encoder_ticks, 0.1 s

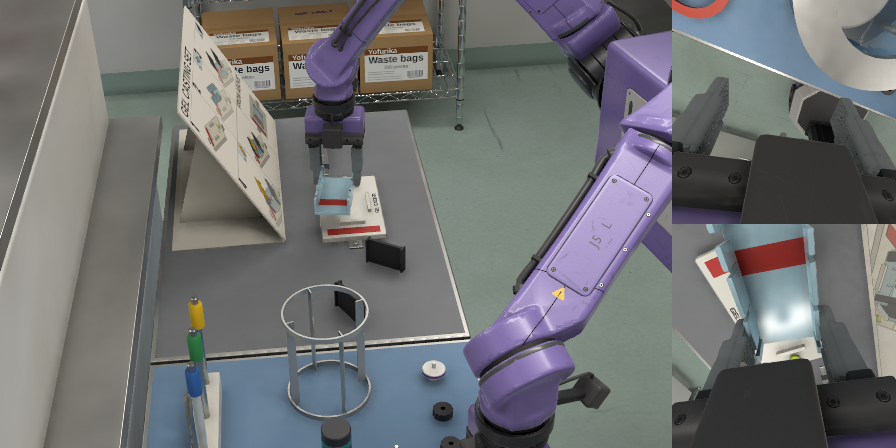R joints 146 20 -28 105 13 -42 -92, 423 -485 90, 0 0 -100, 92 -39 0, 57. L joints 147 -2 -24 91 36 -71 -9, 521 388 225, 0 0 -100, 0 -100 0, 94. Torso joints 691. Base. Camera 851 1001 1046, -23 -79 -56, -95 30 -4
3703,2274,1727,3242,2196,1573,1003,57,3723,2031,1772,3083,2456,1243,1948,94,691,0,0,2048

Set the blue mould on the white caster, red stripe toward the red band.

3713,2353,1681,3233,2138,1600,850,49,3721,2031,1771,3081,2456,1242,1948,94,691,0,0,2048
